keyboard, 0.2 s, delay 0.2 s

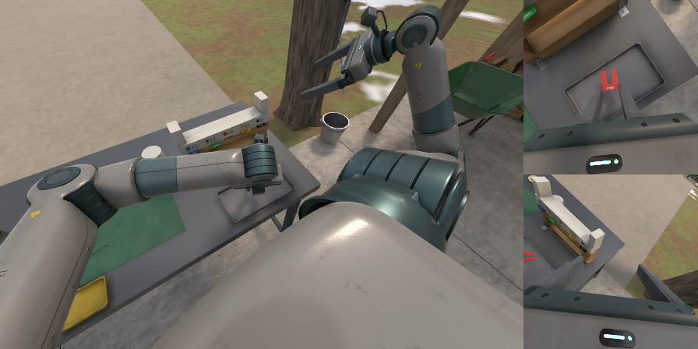R 163 305 587, -63 63 46, 40 -26 88, 128. L -22 538 331, -6 93 36, 99 2 13, 37. Camera 607, 0 82 58, 100 0 0

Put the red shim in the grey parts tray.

L> d1 f3 s1 e1 x37
